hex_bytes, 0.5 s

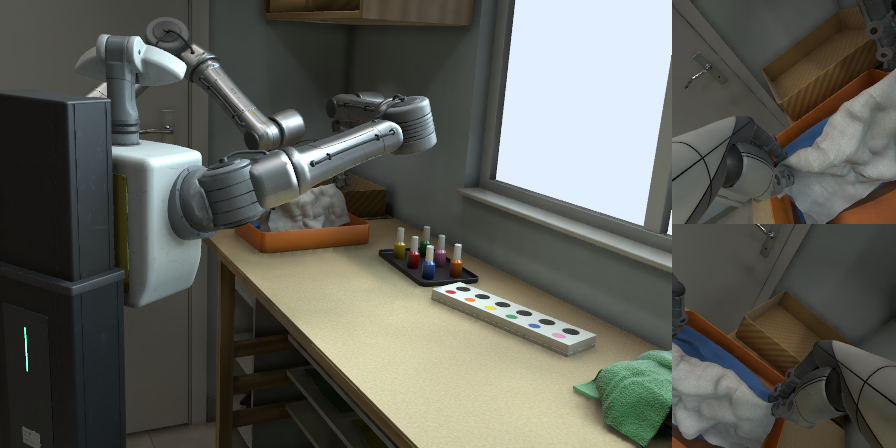R 26 369 1858, 2 100 -2, -46 3 89, 0, tips 18 48 134, 28 56 136, 6 52 134, -11 51 131. L -139 414 1757, 2 100 -2, 46 -3 -89, 0, tips 20 -55 132, 24 -70 134, 6 -59 136, -11 -61 131. Base. Camera 517, 1 25 97, 100 -5 0

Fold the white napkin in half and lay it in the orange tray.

7F07229337C580486CFE88008008008008008008008008008008008007DF8417F88427F785DFFF800800800800800800800800800800800800800800800
